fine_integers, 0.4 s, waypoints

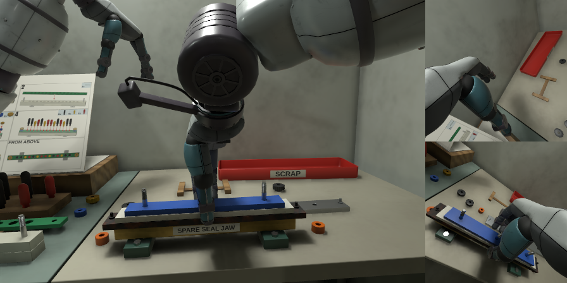R 562 53 68, 3 1 -100, 82 57 3, 49, tips 21 23 153, 34 92 155, 9 93 155. L 676 360 312, 0 0 -100, -100 0 0, 119, tips 21 13 152, 30 -130 154, 6 -130 154. Base. Camera 231 -173 242, 83 53 -17, 53 -85 -3
56188,5313,6784,14462,27666,288,4896,2131,2311,15341,3374,9237,15500,894,9257,15467,67639,35994,31224,22211,-22204,-5,11900,2137,1350,15194,2994,-12958,15360,578,-13010,15448,0,0,0

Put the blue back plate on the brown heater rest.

56160,5280,6955,14458,27664,296,4897,2141,2290,15343,3377,9230,15503,890,9268,15486,67632,35990,31244,22212,-22203,-3,11900,2137,1350,15194,2994,-12958,15361,578,-13009,15449,6,6,1
